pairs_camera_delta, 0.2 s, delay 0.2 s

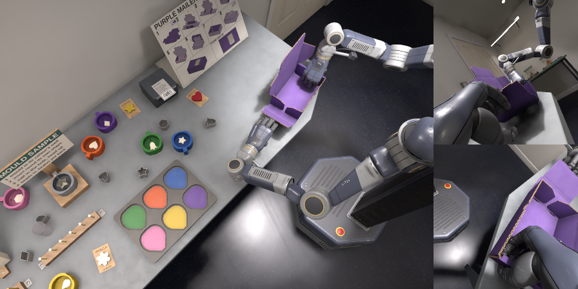R 434 -277 1393, 18 18 97, -52 85 -6, 6, tips 14 36 124, 21 57 124, 4 57 124, -12 56 121, -27 63 109. L 216 -57 1262, 44 -32 84, -37 79 49, 31, tips 15 -24 124, 21 -70 125, 4 -70 125, -12 -71 122, -27 -73 109. Base. Camera 1183, 1 -40 -92

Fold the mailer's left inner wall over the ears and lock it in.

R: position x=+2 y=+1 z=+8 rotation rx=+5.7 ry=+4.2 rz=-1.7 grip=-6 thumb thumb_x=+2 thumb_y=+25 thumb_z=-10 index index_x=-1 index_y=-13 index_z=-5 middle middle_x=+0 middle_y=-4 middle_z=-1 ring ring_x=+0 ring_y=-3 ring_z=-1 little little_x=+0 little_y=+0 little_z=+0 | L: position x=+0 y=-1 z=-1 grip=+1 thumb thumb_x=+0 thumb_y=+1 thumb_z=+0 index index_x=+0 index_y=+0 index_z=-1 middle middle_x=+0 middle_y=-1 middle_z=+1 ring ring_x=+0 ring_y=+0 ring_z=+0 little little_x=+0 little_y=+0 little_z=+0 | base forward=+0 left=+0 turn_left=+0.0
